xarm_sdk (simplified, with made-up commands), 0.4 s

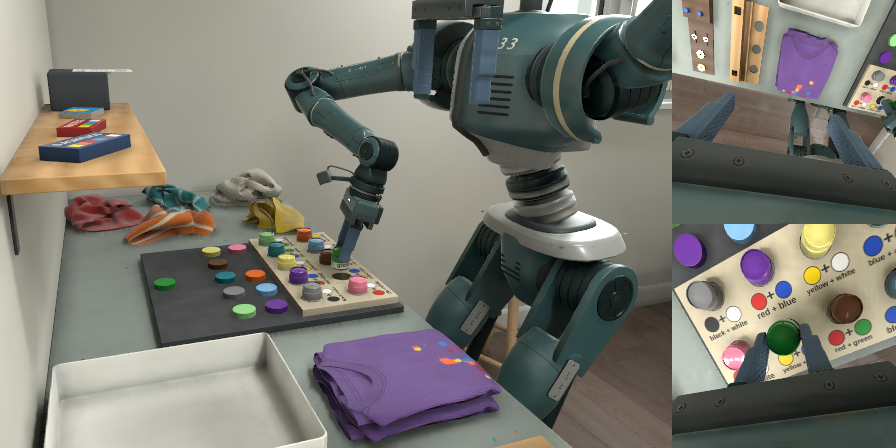R 304 -148 802, 30 -7 -95, -21 -98 0, 37. L 367 303 1161, 0 0 -100, 0 -100 0, 110. Base. Camera 739 903 1213, -35 -89 -30, -93 36 2
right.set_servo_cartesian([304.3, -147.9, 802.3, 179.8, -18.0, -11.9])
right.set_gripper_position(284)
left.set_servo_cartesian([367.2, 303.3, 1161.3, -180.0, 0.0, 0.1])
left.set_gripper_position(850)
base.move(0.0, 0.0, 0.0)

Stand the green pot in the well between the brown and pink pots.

right.set_servo_cartesian([300.0, -148.6, 790.2, 179.7, -18.0, -11.8])
right.set_gripper_position(238)
base.move(0.0, -0.2, 0.0)
